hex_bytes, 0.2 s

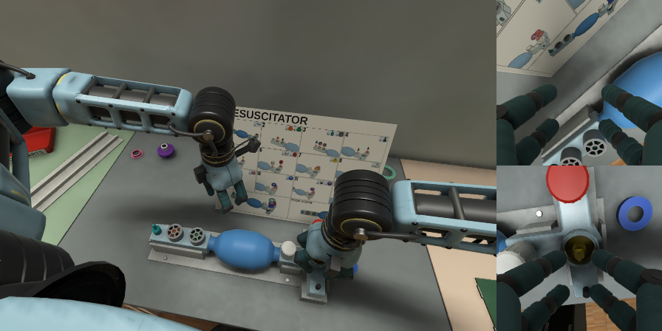R 140 483 154, 0 100 0, 96 0 -29, 21, tips 19 -19 131, 19 19 131, -19 18 131, -19 -17 131. L -53 452 286, 0 100 0, 58 0 -82, 38, tips 18 27 131, 19 -27 131, -19 -27 131, -19 27 131. Base. Camera 584, 0 77 64, 100 0 0

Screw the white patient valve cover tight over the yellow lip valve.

84885D7207FF8017E3CFB800800800800800800800800800800800800800800800800800800A7D800800800800800800800800800800800800800800800
